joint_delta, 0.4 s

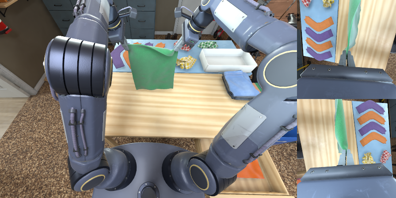R joints -21 26 -11 68 3 71 -82, 563 -119 1182, 26 34 -90, 96 -4 26, 3. L joints -52 41 -70 66 33 80 -100, 563 126 1182, 26 -21 -94, -97 -3 -26, 3. Torso joints 528. Base. Camera 43 2 1528, 54 2 -84, 3 -100 0

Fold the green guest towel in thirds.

R500500500500500499501497 L500500500500500499500501 B500500500
